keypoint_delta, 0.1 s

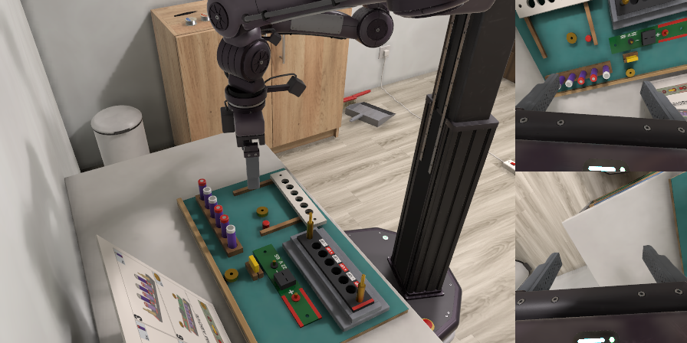R -56 556 1056, 0 100 0, 11 0 -99, 110. L -30 493 664, 0 100 0, 11 0 -99, 110. Base. Camera 717, -2 61 79, 100 3 0

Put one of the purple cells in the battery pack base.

R500500500 L492507501488500540513500461 B500500500
